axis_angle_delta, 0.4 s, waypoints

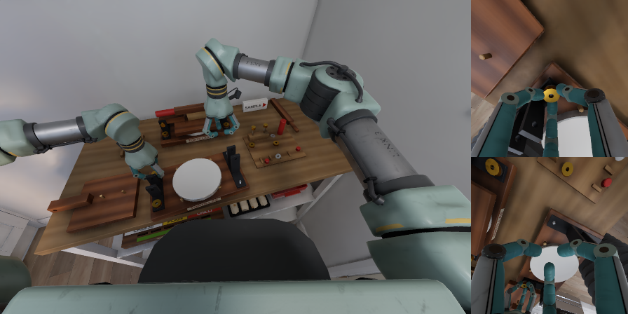R 541 49 162, -1 1 -100, -96 -27 1, 28, tips 0 -22 132, 19 11 132, -19 11 132. L 434 299 57, 0 0 -100, 100 1 0, 20, tips 0 21 146, 9 -13 143, -18 -4 145. Base. Camera 103 1 548, 64 -1 -77, -1 -100 0

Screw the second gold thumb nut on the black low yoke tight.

right position: 0.0 0.0 0.0; gripper: 2.8; index: 0.0 0.0 0.0; middle: 0.0 0.0 0.0
left position: 0.0 0.0 0.0; rotation: -0.02 0.01 -1.00 6.2; gripper: 0.5; thumb: -0.1 -2.0 -1.0; index: -1.0 2.4 -1.2; middle: 2.9 0.6 -1.6
base: 0.0 0.0 0.0
